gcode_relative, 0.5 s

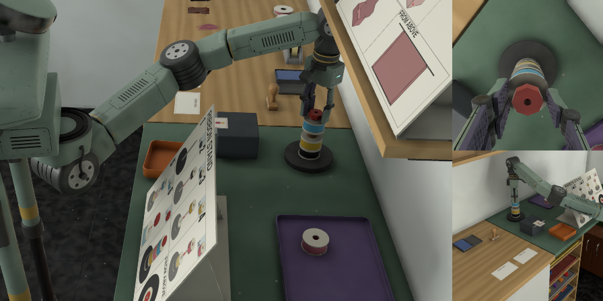R 843 121 151, 0 0 -100, 56 -83 0, 45. Base. Camera 339 -1027 910, 19 79 -59, 98 -19 5

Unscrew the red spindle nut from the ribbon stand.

G91 G1 X0.0 Y0.0 Z0.0 A-0.1 B0.0 C-17.4 S4.0
